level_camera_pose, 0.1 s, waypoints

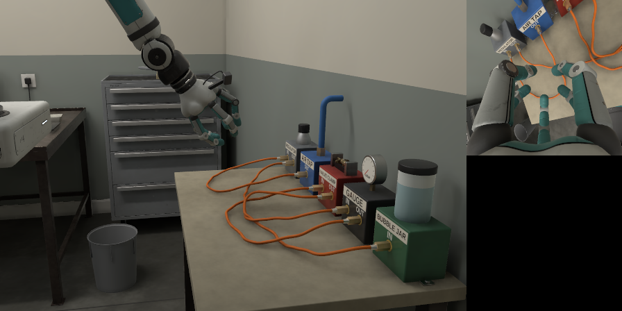R -19 216 1054, 60 77 24, -75 64 -16, 52, tips 0 -34 147, 32 -11 147, 20 28 147, -20 28 147, -33 -11 147. Base. Camera 384, 0 26 97, 100 0 0
R495554514560577524425564484052t500500500i500500500m500500500r500500500l500500500 B500500500

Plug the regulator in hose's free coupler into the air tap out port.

done
